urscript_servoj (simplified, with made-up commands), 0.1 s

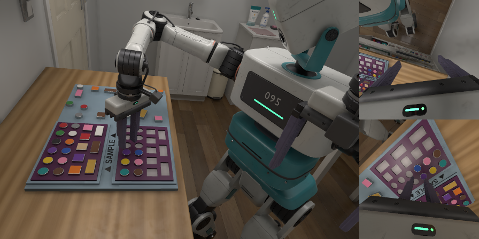R joints 108 48 -104 105 -78 87 -53, 450 -225 58, 0 0 -100, 95 31 0, 35. L joints 146 51 -105 112 133 -104 62, 321 220 264, 0 0 -100, 0 100 0, 128. Torso joints 302. Base. Camera 690 287 562, -53 -62 -58, -82 55 15
right: servoj([1.8926, 0.8420, -1.8208, 1.8340, -1.3683, 1.5102, -0.9259])
right: rq_move(186)
left: servoj([2.5439, 0.8831, -1.8330, 1.9594, 2.3241, -1.8097, 1.0877])
left: rq_move(0)
set_torso([0.302])
set_base([0.000, 0.000, 0.0000])

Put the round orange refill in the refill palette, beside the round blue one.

right: servoj([1.9232, 0.9932, -1.8188, 1.9656, -1.3759, 1.5464, -0.9388])
set_base([0.000, 0.000, -0.0001])
